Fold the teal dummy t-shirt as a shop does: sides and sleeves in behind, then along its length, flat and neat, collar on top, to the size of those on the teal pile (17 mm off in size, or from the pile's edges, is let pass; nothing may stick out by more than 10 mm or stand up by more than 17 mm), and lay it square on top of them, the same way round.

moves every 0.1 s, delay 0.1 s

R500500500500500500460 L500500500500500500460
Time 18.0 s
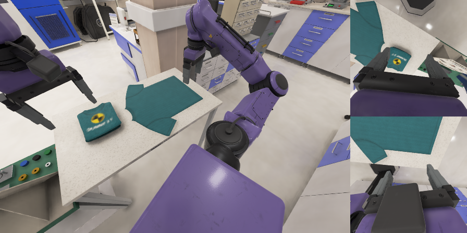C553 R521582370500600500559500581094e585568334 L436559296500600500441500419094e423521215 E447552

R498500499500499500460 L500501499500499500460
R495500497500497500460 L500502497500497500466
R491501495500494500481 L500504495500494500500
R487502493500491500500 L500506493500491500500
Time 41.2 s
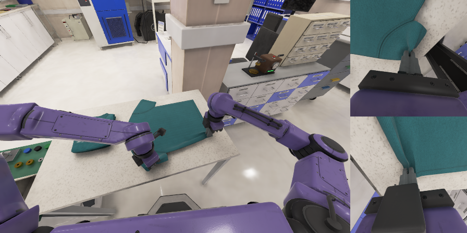C550 R546634330501600494473506596004e615590288 L477627290504600495564494424004e397544278 E495550

R499494504495500499500 L496478514496511497500
R499494505495500498500 L495479517496511497500
R499495506495500498500 L495480519495511497500
R498495506495500498500 L494481521495511497500
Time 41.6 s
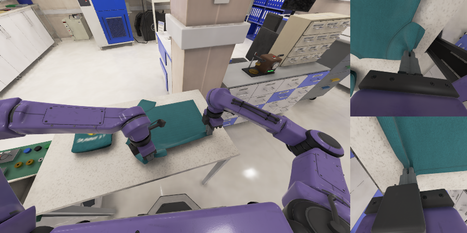C550 R545632331503599488473513595004e612588291 L475620295506599490554488416004e395544275 E495550

R498495506495500499500 L494483523495511498500
R498496507495500499500 L493485525496511498500
R498496507495500499500 L493487526496511498500
R498496508495500498500 L492490527495511498500
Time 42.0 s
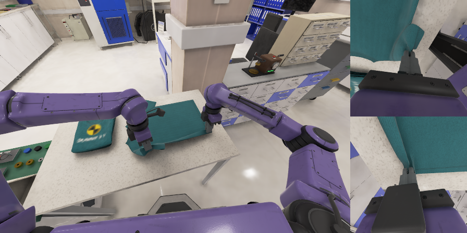C550 R545630333504598483473518595004e610587294 L473615303507598484543483412004e395543275 E495550

R498497508495500498500 L492492528495511498500
R498498508495500498500 L492494529495511498500
R498499508495500499500 L492495529496511498500
R498499508495500499500 L492497530496511499500
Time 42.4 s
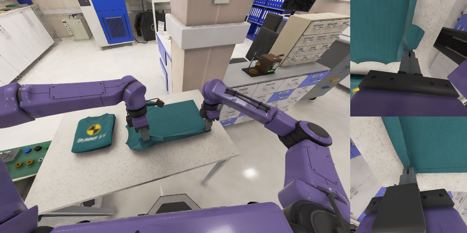C550 R544629336507597476474525593004e606585298 L470612313507597476530475408004e399543278 E495550

R497499508495500499500 L492500530495511499500
R497499508495500499500 L492503529495511499500
R498500509496500499500 L492505529495511499500
R498501508495500498500 L491507528495511499500
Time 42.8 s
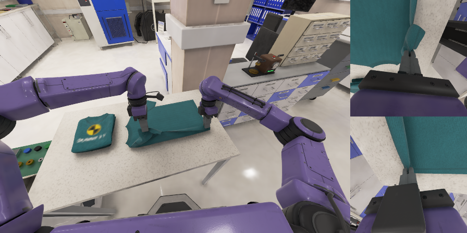C550 R543629339508595470474531592004e602583300 L467612323505595470517469406004e404544283 E495550

R498501508495500498500 L492508527495511499500
R497501507495500499500 L493510526496511500500
R498502507495500499500 L493513524496511500500
R498503506495500499500e489492507 L494514523496511500500
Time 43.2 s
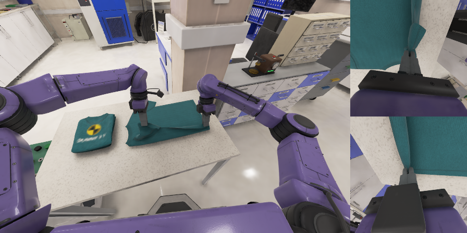C550 R542630342509593465474536590004e598582303 L465615332501593464505464407004e412547289 E495550

R499503506495500498500e488491507 L494516521495511500500
R498503505496500498500e489492506 L494517519495511500500
R499503505496500499500e489494506 L495519517495511501500
R499504504495500499500e489496505 L496520514495511501500
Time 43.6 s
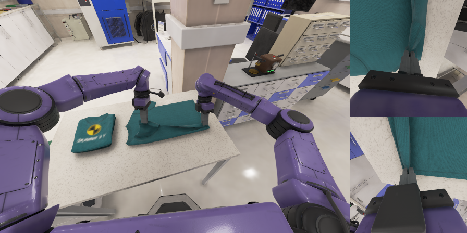C550 R542631344511591460475542587004e594580305 L463621339496591458493458410004e420551294 E495550

R500504503495500499500e490496505 L497521512496511501500
R499504502495500499500e490497505 L497521509496510501500
R499504502496500499500e491497504 L498519507496509500500
R499503501497500499500e492495504 L499516504497508500500
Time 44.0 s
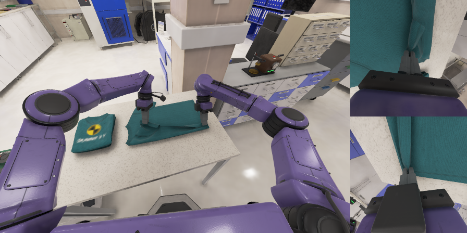C550 R541632345512588454476547585004e590578307 L461628343490588454483453413004e428556297 E495550

R500502501497500499500e493495503 L500513502497507501500
Re496495502 L499511501498505501500
R500501500498500499500 L499508501498504501500
hold
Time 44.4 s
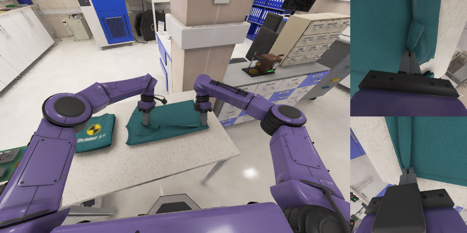C550 R541632345513587452476550583004e588576308 L461631344486587452478450416004e432559299 E495550

L500502500
hold
hold
hold
R500501500503500501522 L500500501503500499522
